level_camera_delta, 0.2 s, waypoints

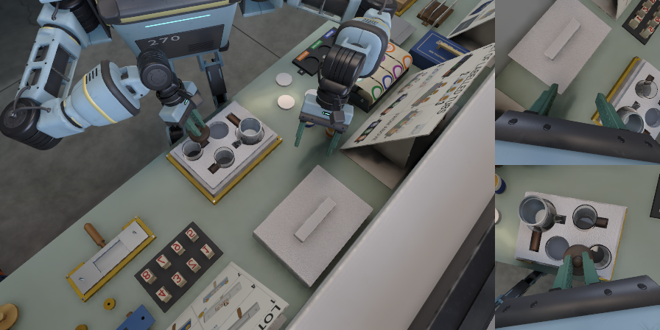R -129 693 449, 34 93 -13, -35 0 -94, 19. L 172 649 369, -15 91 -40, -95 -1 33, 70. Base. Camera 818, 1 90 44, 100 -1 0

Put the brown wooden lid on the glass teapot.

R536501528500487500496 L500500500 B500500500
